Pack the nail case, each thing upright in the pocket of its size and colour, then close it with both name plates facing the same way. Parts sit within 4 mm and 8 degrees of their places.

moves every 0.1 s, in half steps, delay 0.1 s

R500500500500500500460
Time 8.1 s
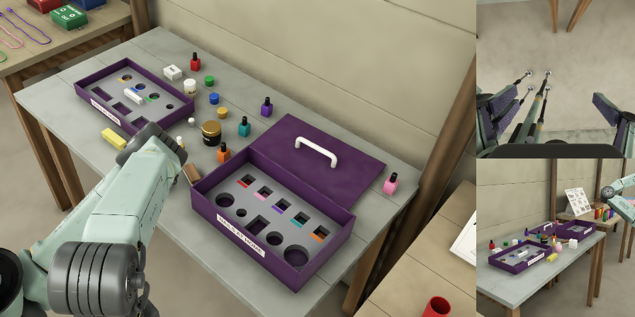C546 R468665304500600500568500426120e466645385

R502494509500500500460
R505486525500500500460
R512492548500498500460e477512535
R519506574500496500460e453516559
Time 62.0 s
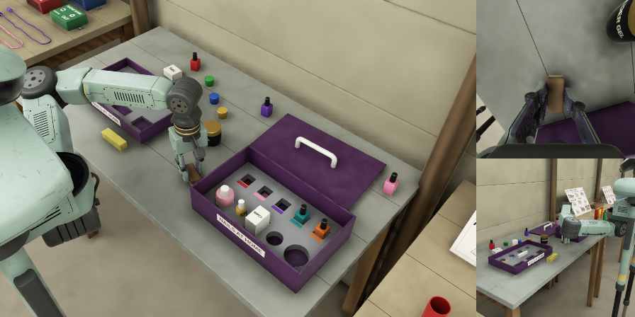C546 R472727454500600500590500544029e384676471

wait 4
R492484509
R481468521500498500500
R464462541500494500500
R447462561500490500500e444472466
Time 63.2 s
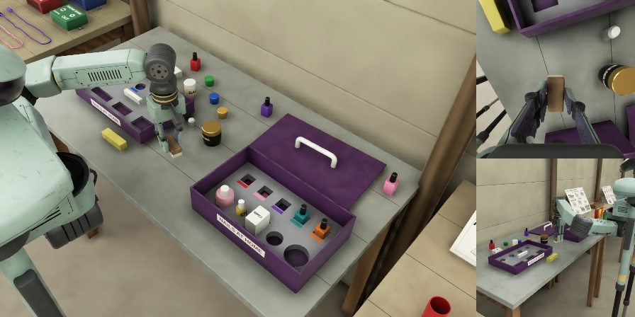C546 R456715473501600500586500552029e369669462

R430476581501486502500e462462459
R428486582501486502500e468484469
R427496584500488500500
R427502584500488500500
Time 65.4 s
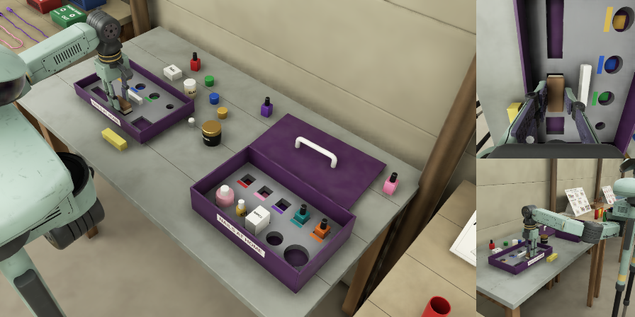C546 R413722521500600501569500572029e356673452

R500512500
R500512500
R500508500
hold
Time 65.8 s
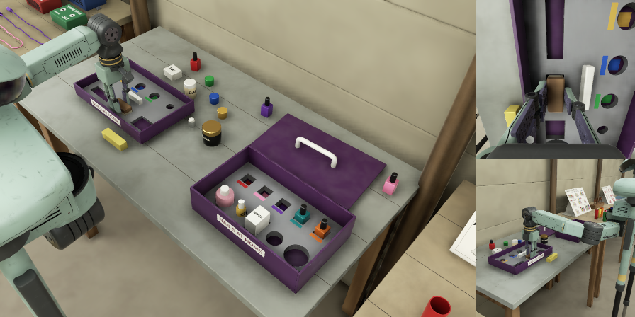C546 R413724521500600501569500572029e356674452

hold
R500500500500500500510
hold
hold
hold
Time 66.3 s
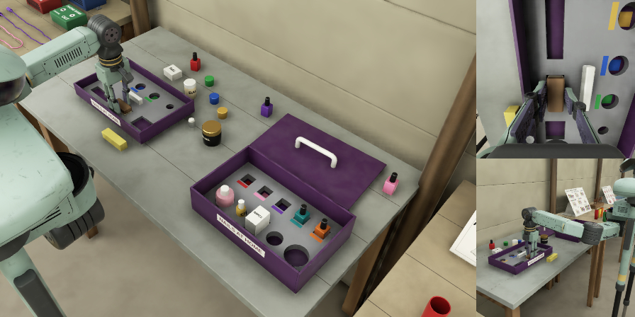C546 R413724521500600501569500572038e356674452

hold
hold
R502484499
R500466497
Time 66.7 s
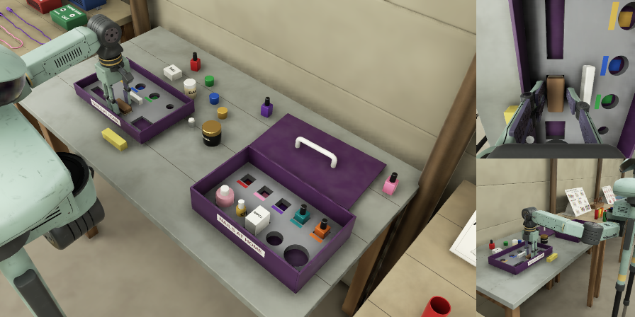C546 R413724521500600501569500572039e356674452

R499454490
R499454480500498500504
R500468457
R501480433
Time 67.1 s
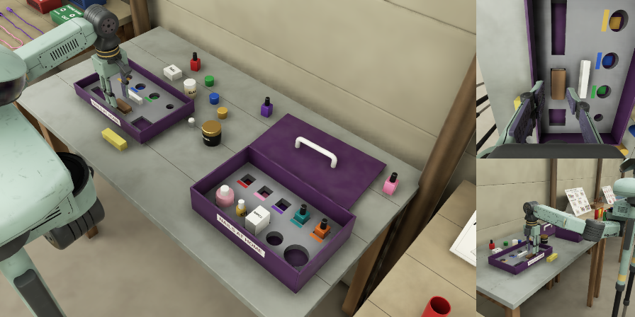C546 R413715518500600501569499573041e355670451

R501492415
R502498407497500500500
R501502412
R502502422
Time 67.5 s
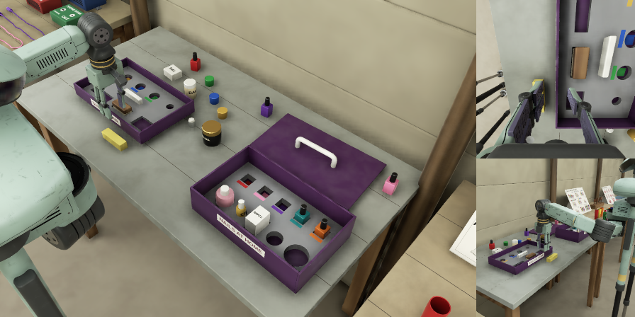C546 R414713499500600501569500573043e346669440

R502504438
R501506452497498500500
R501506473
hold
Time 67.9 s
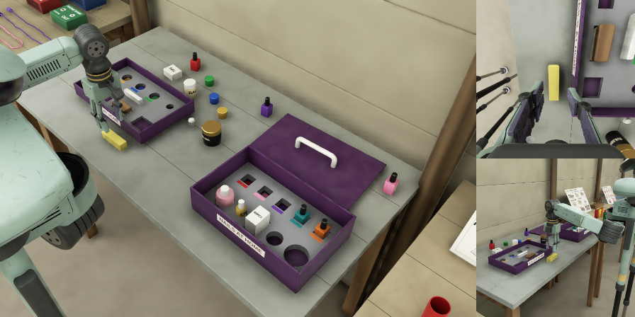C546 R414714489500600500568500573043e343669436

hold
hold
R500520500
R498540501500500500491
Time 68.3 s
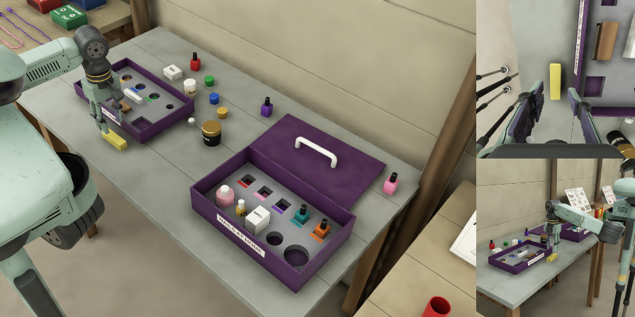C546 R414715489500600500568500573043e343669435

R498552501
R500550500
R500540500
R500528500
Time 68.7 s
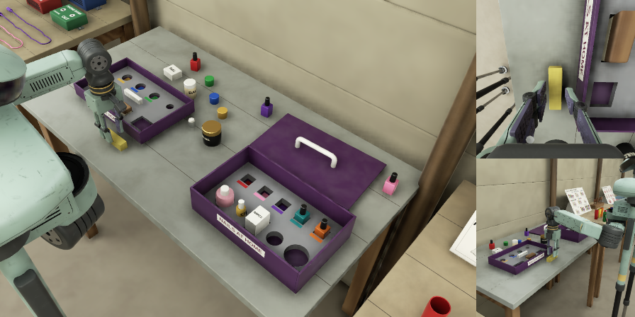C546 R414725489500600500568501573034e342674435

R500514500
hold
hold
R500500500500500500485
hold
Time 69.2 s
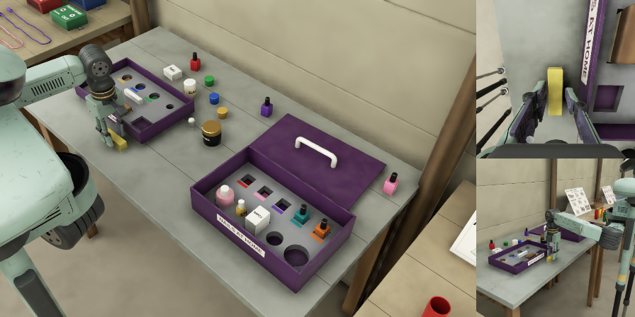C546 R414727489500600500568500573034e341676435

hold
hold
hold
hold
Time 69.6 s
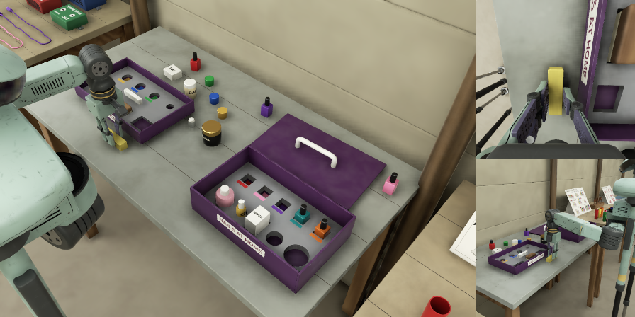C546 R414728489500600500568500573024e341676435

R500500500500500500494
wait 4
R500482500
R500462500
R498442504
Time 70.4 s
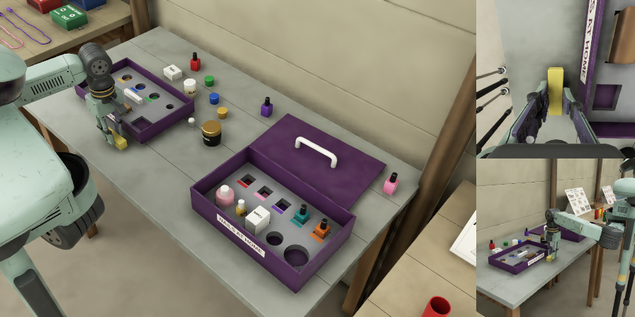C546 R414725489500600500568500573024e342675435

R496434511
R491444526e511462504
R484458546e517448504
R473474570e522458513
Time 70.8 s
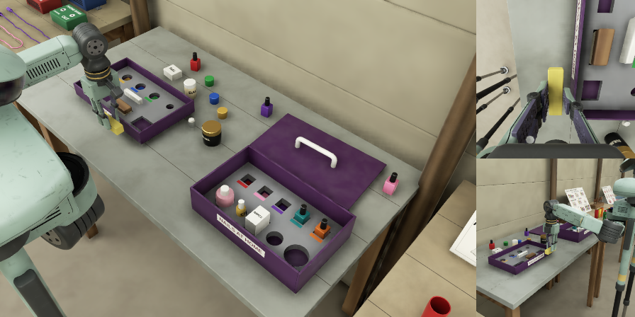C546 R412713492500600500568500573024e343668436

R466484590
R463496598
R461500599501502502500
R463504598
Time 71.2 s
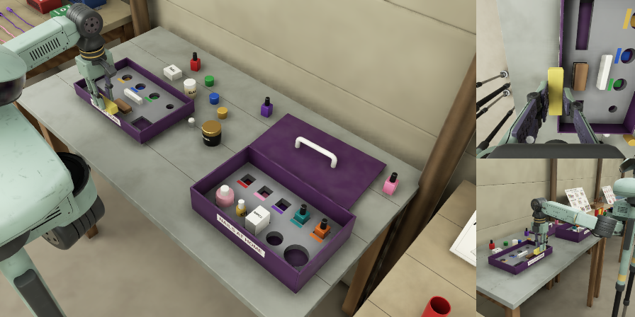C546 R404710513500600499568501573024e350664443

R463506598
R466516590
R468526583
R475536566
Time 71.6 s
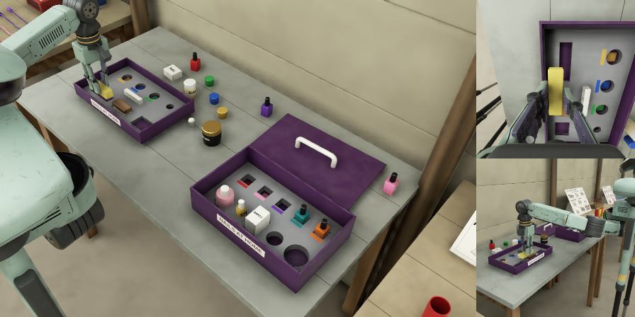C546 R398712530500600498569501573024e356666451

R481540548
R489536528
R495528515
hold
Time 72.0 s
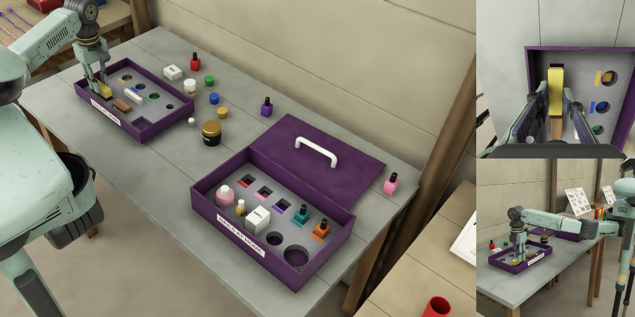C546 R394720539500600499569501573024e361670456

R498506501
hold
hold
hold
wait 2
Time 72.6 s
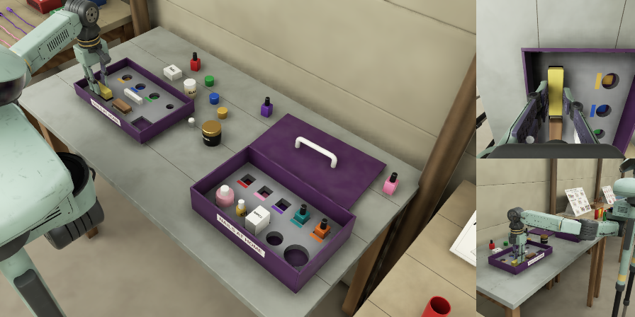C546 R394721539499600499569501573024e361671456

R501502502
R501506502
R500510500
R500512500
R500512500
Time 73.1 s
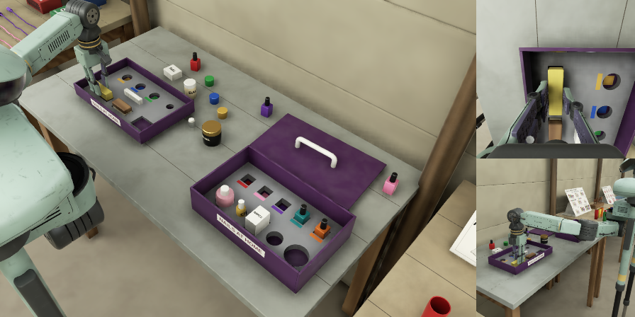C546 R394722539499600499569501573024e361671456

R500512500
R500510500
R500506500
hold
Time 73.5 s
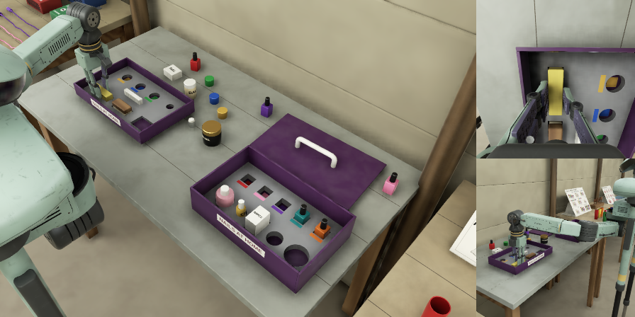C546 R394725539499600499569501573024e361673456

hold
R500500500500500500510
hold
hold
hold
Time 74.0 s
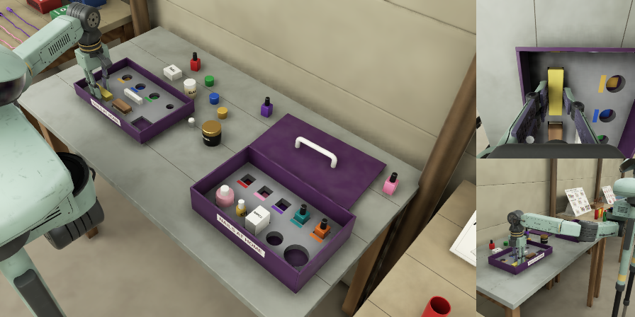C546 R394725539500600499569501573030e361673456

hold
hold
R504482499
R512462495500500500506
R531454487
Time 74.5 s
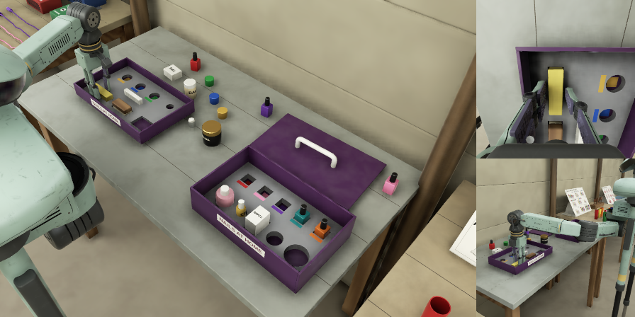C546 R395724539499600499569501573034e361672456

R551460477
R575470468
R592480460
R601490455
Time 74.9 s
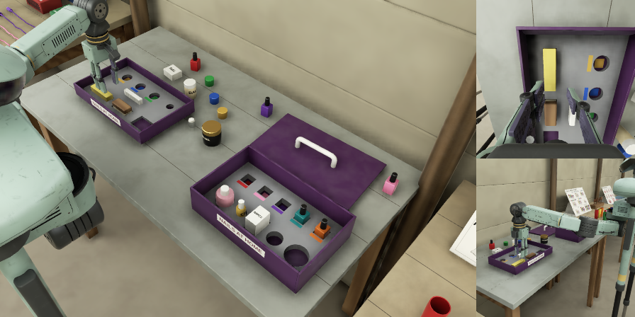C546 R405715535499600500569501573040e362667456

R604492456
R601494458
R601494458
R604496456
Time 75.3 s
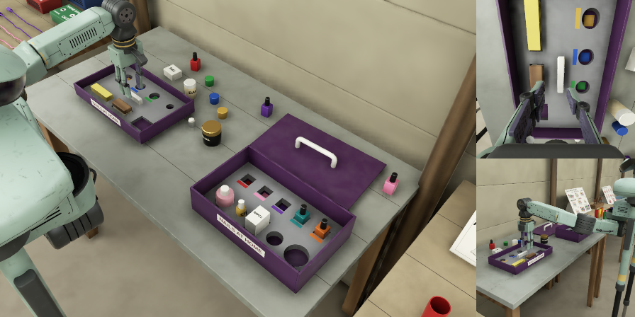C546 R426713526499600500569501573040e367665459

R601498455
R600498457
R603500457
R592502460502500499500
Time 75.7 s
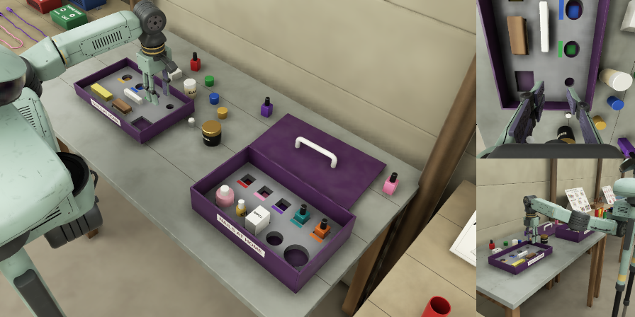C546 R447712517499600500569501573040e376663464

R581506465
R566508472
R551510477
R526506488
